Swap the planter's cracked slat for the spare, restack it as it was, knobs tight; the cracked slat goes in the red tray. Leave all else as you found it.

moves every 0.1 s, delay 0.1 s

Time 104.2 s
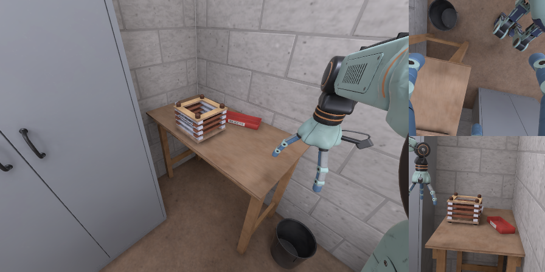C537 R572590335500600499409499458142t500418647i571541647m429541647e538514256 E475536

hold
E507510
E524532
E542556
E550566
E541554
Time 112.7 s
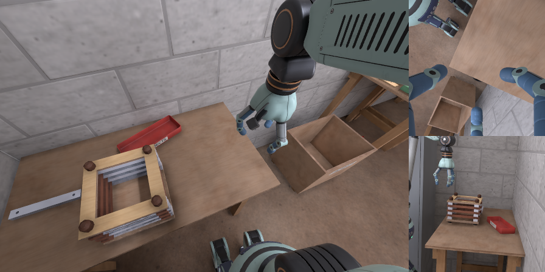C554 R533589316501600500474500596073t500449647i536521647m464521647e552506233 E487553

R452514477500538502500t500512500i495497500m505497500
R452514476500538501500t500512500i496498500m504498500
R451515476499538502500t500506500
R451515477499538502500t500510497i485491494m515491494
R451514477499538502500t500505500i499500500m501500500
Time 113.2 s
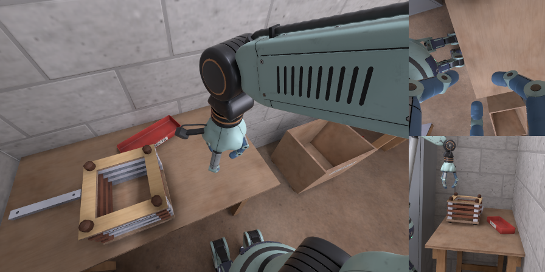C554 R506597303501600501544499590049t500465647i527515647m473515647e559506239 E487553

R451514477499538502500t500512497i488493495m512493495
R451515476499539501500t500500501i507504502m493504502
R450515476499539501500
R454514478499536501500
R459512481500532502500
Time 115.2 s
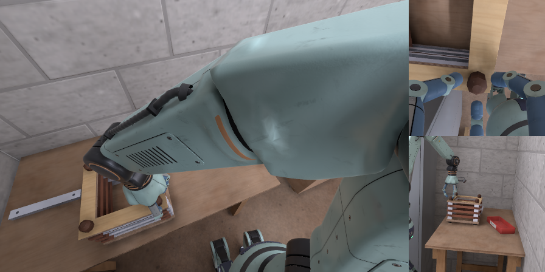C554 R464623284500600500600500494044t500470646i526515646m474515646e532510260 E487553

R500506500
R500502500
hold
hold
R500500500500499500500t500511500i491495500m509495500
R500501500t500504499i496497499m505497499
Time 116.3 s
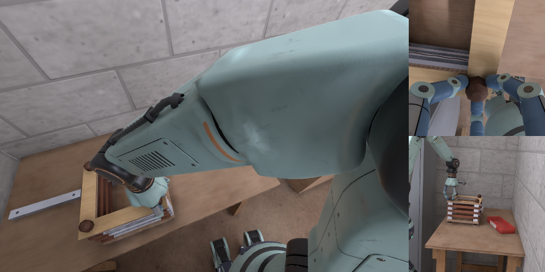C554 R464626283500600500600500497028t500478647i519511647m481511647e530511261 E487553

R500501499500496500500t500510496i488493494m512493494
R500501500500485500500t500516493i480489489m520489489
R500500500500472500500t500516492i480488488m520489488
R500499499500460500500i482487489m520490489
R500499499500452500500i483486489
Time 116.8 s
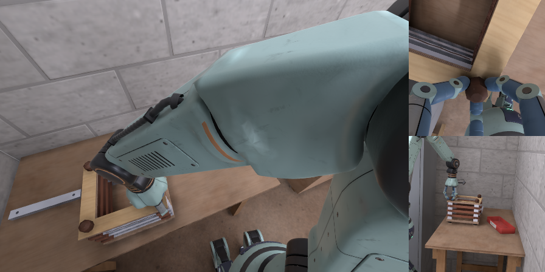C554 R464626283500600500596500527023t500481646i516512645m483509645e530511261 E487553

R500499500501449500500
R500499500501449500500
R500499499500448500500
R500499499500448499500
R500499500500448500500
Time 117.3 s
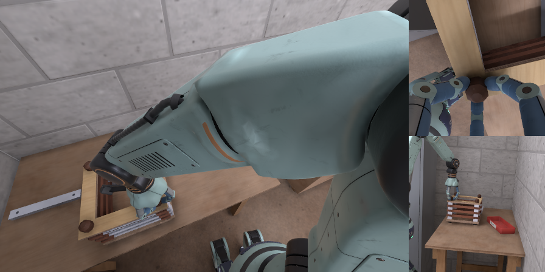C554 R464626283500600500532500595023t500481646i516511646m484510645e530511261 E487553

R500499500500448500500
R500499499501449500500
R500499499501449500500
R500499500500449500500
R500499500500448499500
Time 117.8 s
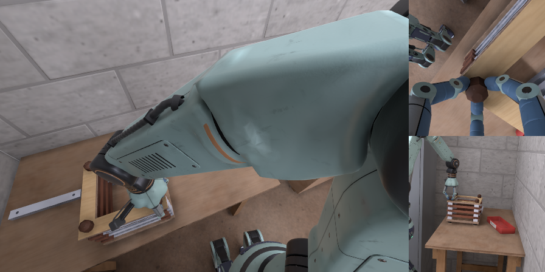C554 R464626283500600500439500580023t500481646i516511645m483510645e530511261 E487553

R500499499501449499500
R500499499500448500500
R500499500500448500500
R500499500501448500500
R500499499501449500500
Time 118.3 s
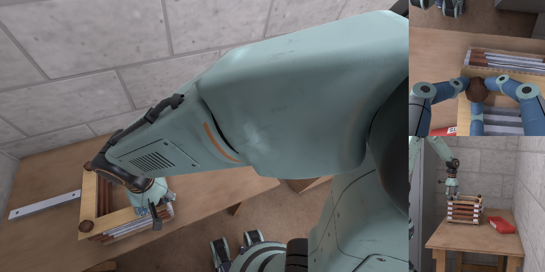C554 R464626283500600500400500495023t500481646i516511645m483510646e530511261 E487553

R500499499500449500500i483486489m519490489
R500499500500448499500
R500499500501448499500
R500499500501448500500
R501499500500449500500
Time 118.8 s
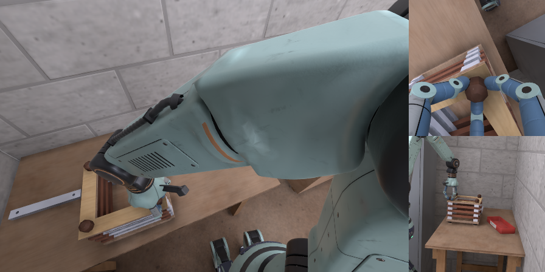C554 R464626283500600500448500414023t500481646i517510645m484510645e530511261 E487553

R501499500500449500500
R500499500501450500500
R500499500501455500500
R500499500500464500500
R500499500500480500500
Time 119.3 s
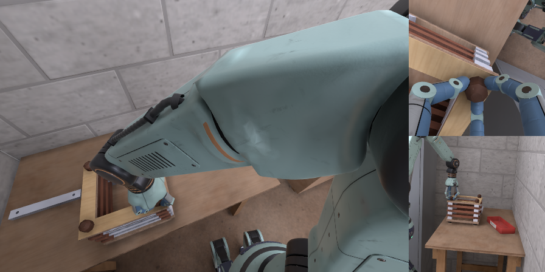C554 R464626283500600500535500406023t500481646i517510645m484510645e530511261 E487553

hold
R500499500500499500500
hold
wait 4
R500498500
hold
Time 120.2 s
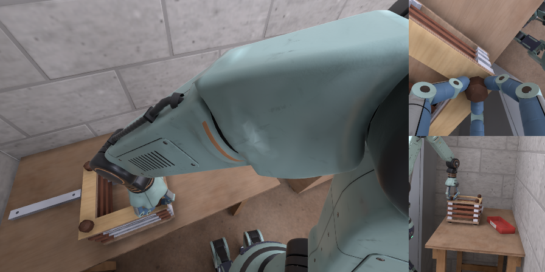C554 R464626283500600500545500411023t500481646i517510645m484510645e530511261 E487553

hold
Rt500508496i491493495m510495495
R500498500500501500500t500499500i499500500m501500500
R500497500500502500500t500498500i502501500m498501500
R500497500500502500500t500496500i503502500m496502500
Rt500494500i506503500m494503500
R500499500500504500500t500493500i507504500m493504500
R500500500500516500500t500495500i505503500
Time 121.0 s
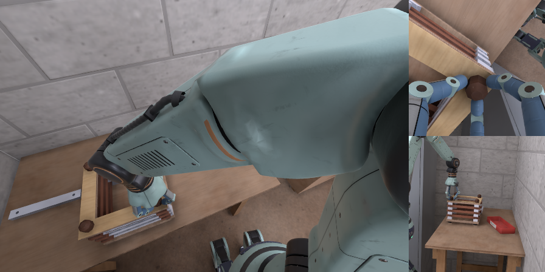C554 R464625283500600500543500410032t500476646i520512646m480512646e530511261 E487553

R501500500500529500500m497501500
R501500500500541500500
R500500500500549501500i500500501
R500500500500552501500
R500500500499552500500m500500501
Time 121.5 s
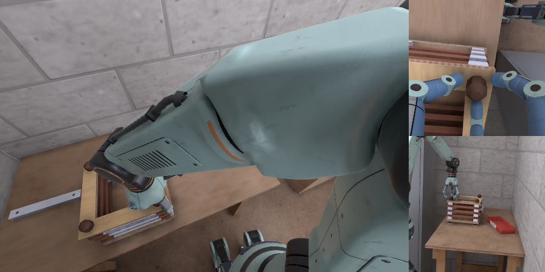C554 R464625283499600500474500403043t500471646i525515646m475514646e531510260 E487553

R500501500499553500500
R500501500499554500500
R500500500500552500500
R500500500500553500500
R500500499499554500500
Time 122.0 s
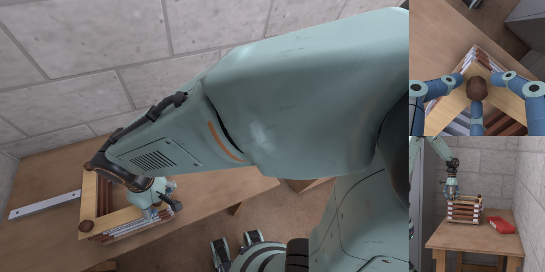C554 R464625283500600500409500459043t500471646i525515647m475514647e531510261 E487553

R500500500499553500500
R500500500500552500500
R500500500500553501500
R500500500500552501500
R500500500499553500500
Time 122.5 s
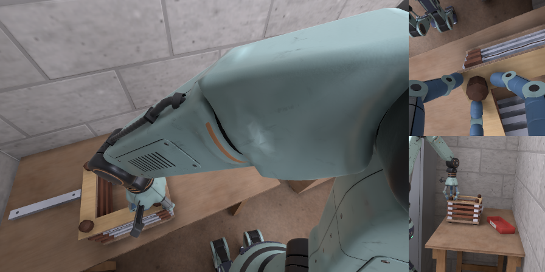C554 R464625283500600500417500555043t500471646i525515647m475514647e531510261 E487553

R500500500499553500500
R500500500500553500500
R500499500500553500500
R500500500500553501500
R500500500500553501500
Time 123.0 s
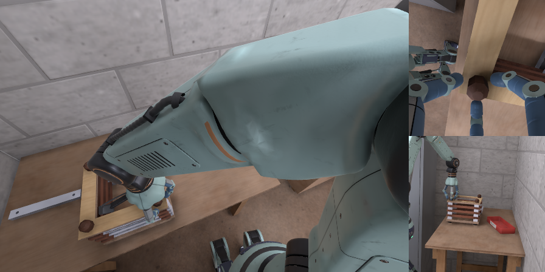C554 R464625283501600500501500600043t500471646i525515647m475514647e531511261 E487553

R500500500499553500500
R500500500499554500500
R500500500500551500500
R500500500500545500500
R500500500500536500500
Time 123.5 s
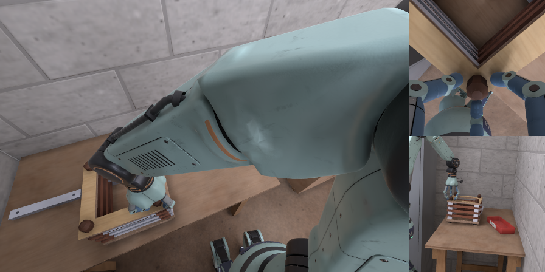C554 R464625283500600500584500553043t500471646i525515647m475514647e531511261 E487553

R500500500500522500500
R500500500500509500500
hold
hold
hold
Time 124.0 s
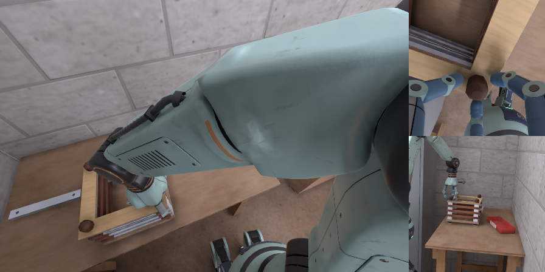C554 R464625283500600500598500520043t500471646i525515647m475514647e531511261 E487553

hold
hold
hold
R500501500
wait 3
Rt500510501i495497500m505497500
R500500501500499500500
Rt500504500m505497499
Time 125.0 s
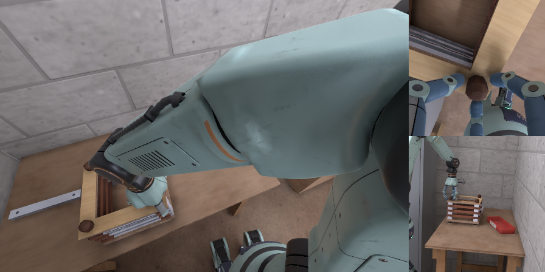C554 R464626283500600500598500521037t500475647i523514647m476513647e530511261 E487553

R500501500500499500500t500501500i495497500m506497500
R500501500500498500500t500504498i496498498m504498498
R500501500500496500500t500509497i493496496m507496496
R500501500500485500500t500512495i489494494m511494494
R500500500501471500500t500509497i493495496m509495496
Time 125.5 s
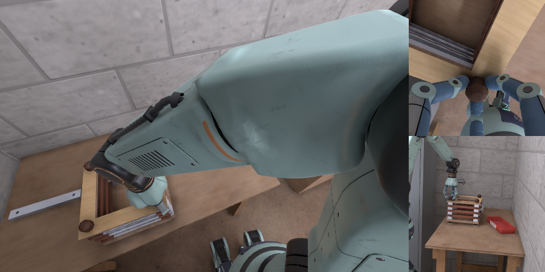C554 R464626283500600500596500527025t500480646i517511645m482510646e530511261 E487553

R500499500501458500500
R500499500500451500500
R500499501500449500500i493494497m509496496
R500499501500447500500t500509496i491493496m511495495
R500499500501446500500t500510495i490492495m512494494
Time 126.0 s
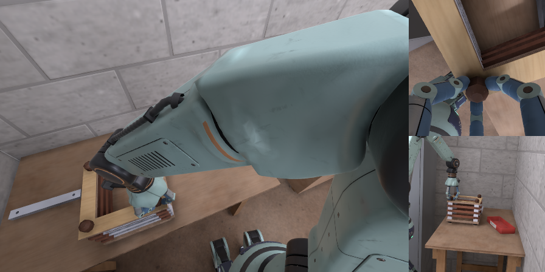C554 R464626283500600500543500590025t500481646i517511645m482510646e530511261 E487553

R500500500501447500500t500511495m513494494
R500499500501447500500
R500499501500447499500
R500500501500447499500
R500499500500447500500
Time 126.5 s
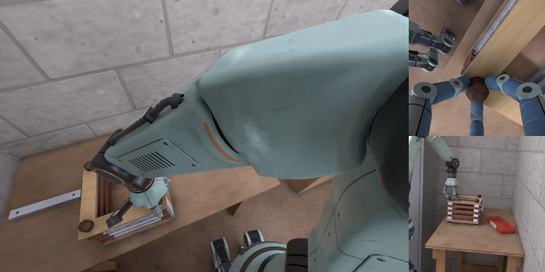C554 R464626284501600500447500585024t500481646i517511646m483510645e530511261 E487553

R500499500501447500500
R500500500501447500500
R500499500500446500500
R500499500500447500500
R500499500501448500500
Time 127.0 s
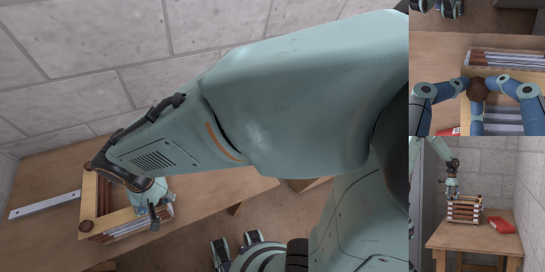C554 R464626284500600500400500491024t500481646i517511646m483510646e531511261 E487553

R500499500501446500500
R500499500500447499500
R500499500500448499500
R500499499501447500500
R500499499501447500500
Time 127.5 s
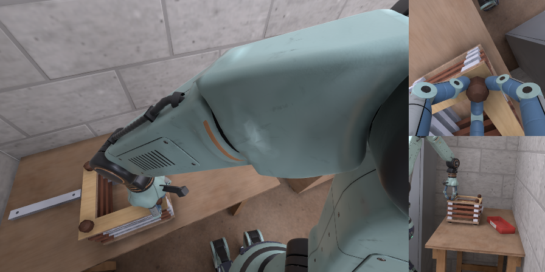C554 R464626284500600500445500416024t500481646i517511646m483510646e530511261 E487553

R500499500500446500500
R501499500500448500500
R501499500500454500500
R501499500501464500500
R501500500501479500500
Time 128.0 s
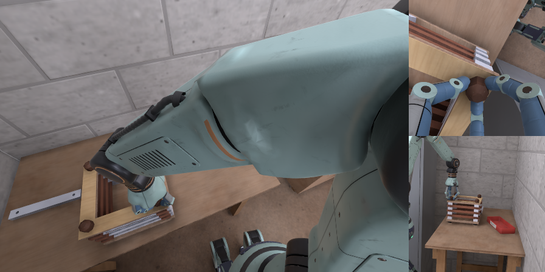C554 R464626284500600500534500406024t500481646i517511646m482510646e531511261 E487553

R501500500500493500500
Ri489493495m513495495
hold
R501499500t500508497i492495496m510496496
R501499500500501500500t500503499i497498499m503498499
Rt500499500i501500500m499500500
R501499500500502500500t500497500i503501500m497501500
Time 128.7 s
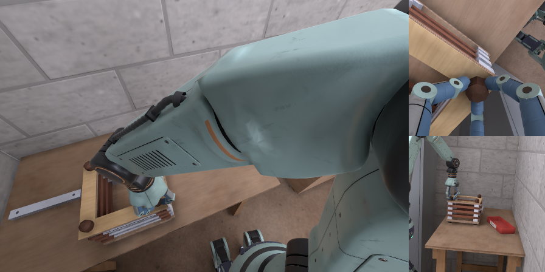C554 R464626284500600500545500411025t500481646i517511646m482510646e531511261 E487553

R500499500t500495500i505502500m496502500
R500499500500502500500t500492500i508504500m494504500
R500499500500504500500t500493500i505503501
R500499500500515500500m497502500
R500500500500529500500t500499500i501500500
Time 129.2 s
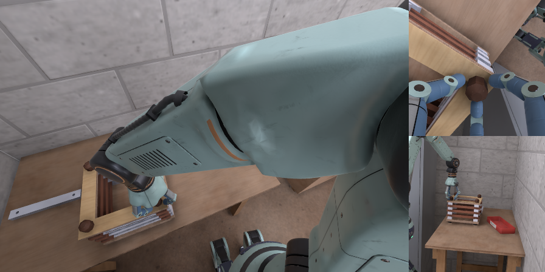C554 R464625284500600500541500409040t500472647i524514646m476514646e531510261 E487553

R500500500500541500500i501500500
R500500500500548500500
R500500500499552500500
R500500500499554500500
R500500500500554500500
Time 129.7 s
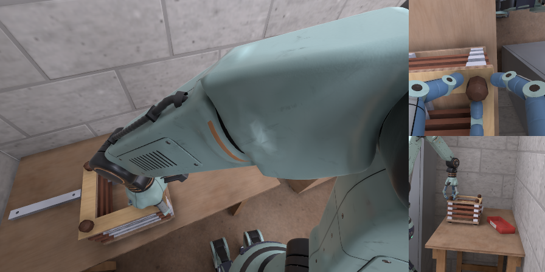C554 R464625284500600500466500406042t500471647i525515646m475514646e531510261 E487553

R499500500500552500500
R499500500499552501500
R500500500499553501500
R501500500500554500500
R500500500500553500500
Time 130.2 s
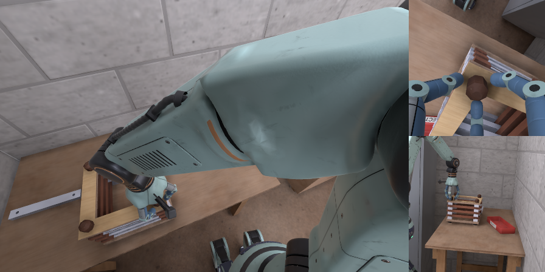C554 R464625284500600500401500488042t500471647i525515646m475514646e531510261 E487553

R500500500499553500500
R500500500499553500500
R500500500500553500500
R500500500500552501500
R500500500500553501500
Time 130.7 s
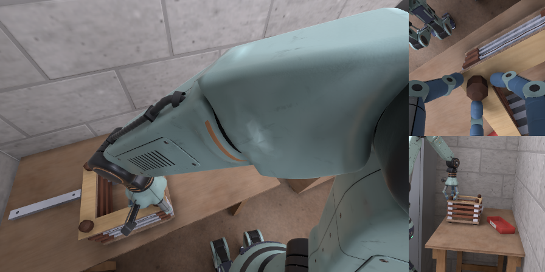C554 R464625284501600500429500571042t500471647i525515646m475514646e531511261 E487553

R500500500499553500500
R500500500499553500500
R500500500500552500500
R500500500500552500500
R500500500500553501500
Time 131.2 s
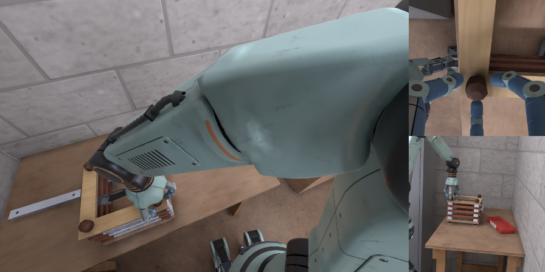C554 R464625284501600500521500598042t500471647i525515646m475514646e531511261 E487553

R500500500500553501500
R500500500500552500500
R500500500499545500500
R500500500500535500500
R500500500500522500500
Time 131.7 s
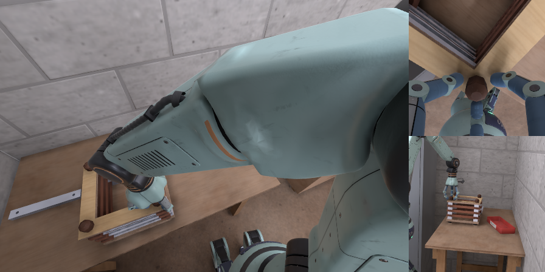C554 R464625284500600500592500540042t500471647i525515646m475514646e531511261 E487553

R500500500500509500500
R500500500500502500500
hold
hold
Rt500505500i492495500m504498500
R500500500500499500500
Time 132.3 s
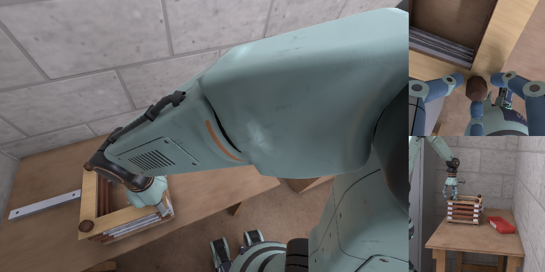C554 R464625284500600500598500520042t500471647i525515646m475514646e531511261 E487553

R500500500500498500500t500505500i496497500
R500501500500498500500t500505500i496498500m504498500
R500501500500498500500t500505500i498499500m504498500
R500501500500496500500t500501500m504498500
R500501500500485500500t500502499i497498499m502499499
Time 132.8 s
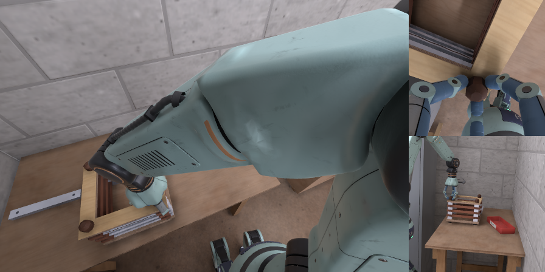C554 R464625284500600500597500524028t500478647i518511647m481511646e531511261 E487553

R500500500500471500500t500505497i493495496m505497497
R500500500500459500500t500508496i490494495m508496496
R500500500501451500500t500508497i490493495m509496496
R500499500501448500500
R500499500500446500500t500508497i490492495m510496496
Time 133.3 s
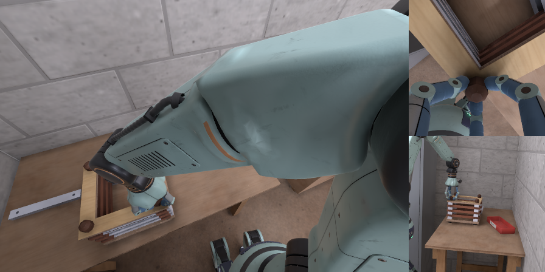C554 R464626284500600500552500585025t500480646i516511646m482510645e530511261 E487553

R500499500500447500500t500509497i489491494m511495495
R500499500500447500500t500509496i488491493m512495495
R500499500501447500500
R500499500501447500500
R500499500501447499500
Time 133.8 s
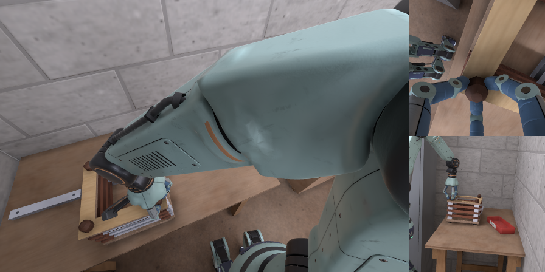C554 R464626284500600500456500590024t500480646i516510646m482510646e531511261 E487553

R500499500500447499500
R500499500500447500500
R500499500500446500500
R500499500501447500500
R500499500501448500500
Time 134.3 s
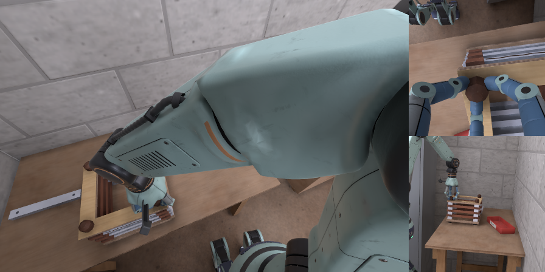C554 R464626284500600500402500520024t500480646i516510646m482510646e530511261 E487553

R500499500500448500500
R500499500500447499500
R500499500501447499500
R500499500501447500500i488490493m512496494
R501499500500446500500
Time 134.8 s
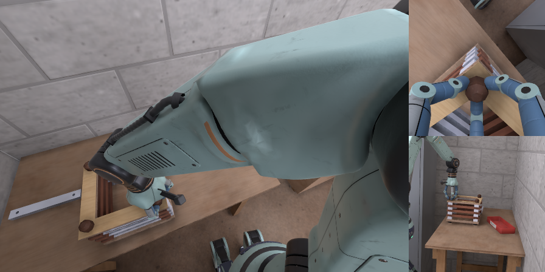C554 R464626284500600500430500429024t500480646i516510646m482510646e531511261 E487553

R501499500500447500500
R500499500500447500500
R500499500501449500500
R500499500501455500500
R500499500501464500500
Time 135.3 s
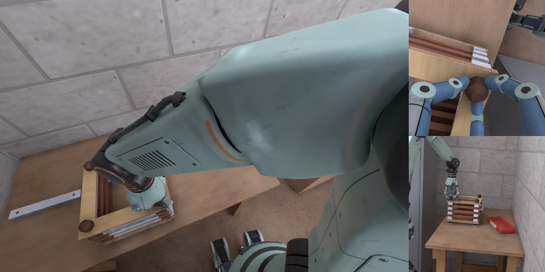C554 R464626283500600500520500402024t500480646i517510646m483510645e531511261 E487553

R500499500500479500500t500507497i490491494m510497496
R500499500500492500500t500505498i492492495m507499497
hold
Rt500506498
Rm507498497
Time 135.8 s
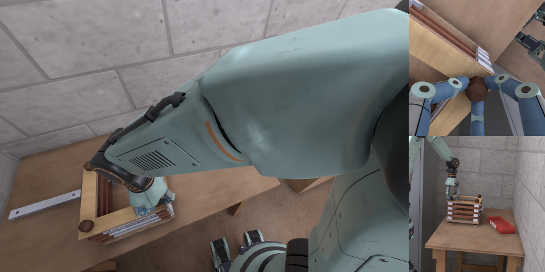C554 R464626283500600500545500411025t500480646i517510646m483511645e531511261 E487553

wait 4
R501498500500501500500t500503499i496496498m504499499
Rt500500499i499500500m501500500
R500498501500502500500t500498500i502501500m498501500
Rt500496500i504502500m496502500
R500498500500502500500t500493500i507504500m494503500
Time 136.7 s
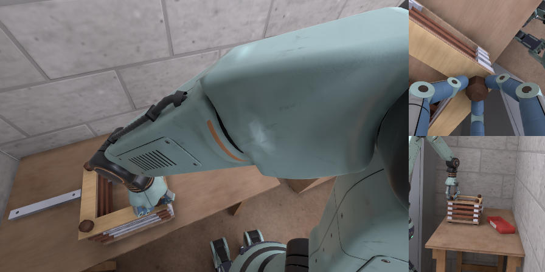C554 R464625284500600500543500410028t500478646i519511647m481512646e531510261 E487553

R500499500500504500500i507504500m493503500
R500500500500515500500t500496500i504503500m496502501
R500500500500529500500
R500500500499540500500
R500500500499549500500
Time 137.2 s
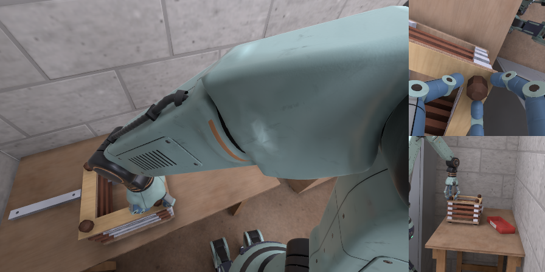C554 R464625284500600500504500400042t500471646i525515647m475515647e531510261 E487553

R500500500500553500500
R500500500500553500500
R500500499499553500500
R500500500499553500500
R500500500500553500500
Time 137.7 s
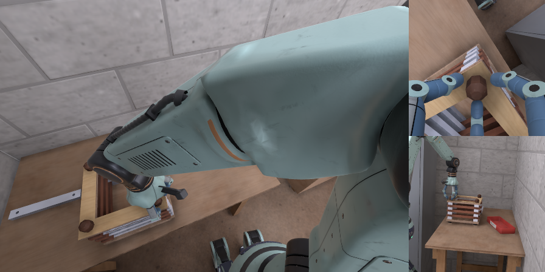C554 R464625283500600500424500435042t500471646i525515647m475515647e531510261 E487553

R500500500500553500500
R500500500500553501500
R500500500500552501500
R500500500499553500500
R500500500499554500500
